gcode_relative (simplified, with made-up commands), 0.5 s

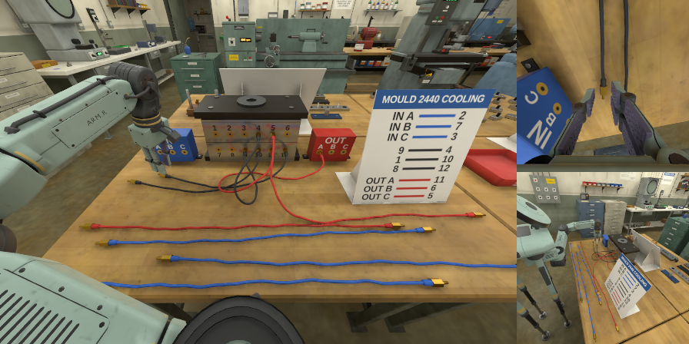R 730 169 61, 8 12 -99, -84 54 0, 26. Base. Head -14 41. Camera 237 -21 405, 73 -19 -66, -25 -97 0

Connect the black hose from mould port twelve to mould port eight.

G91 G1 X-0.7 Y0.4 Z-37.5
